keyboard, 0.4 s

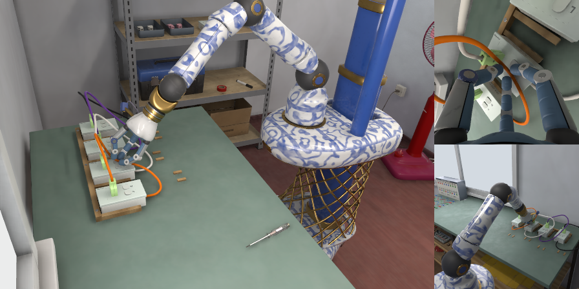R -247 621 878, -58 77 -26, 70 64 31, 14, tips 0 -15 147, 13 8 147, -13 8 147. Base. Camera 686, 3 54 84, 100 -5 0

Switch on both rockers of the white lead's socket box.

> a1 f17 s1
